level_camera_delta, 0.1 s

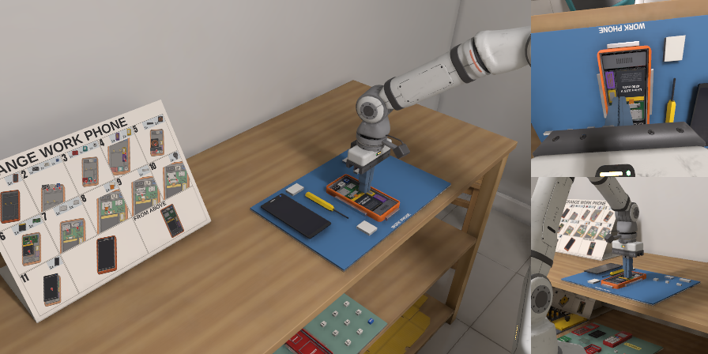R 242 738 1007, 0 100 0, -72 0 -70, 1. Camera 775, 0 58 82, 100 0 0

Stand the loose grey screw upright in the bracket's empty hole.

R501498499500500500501
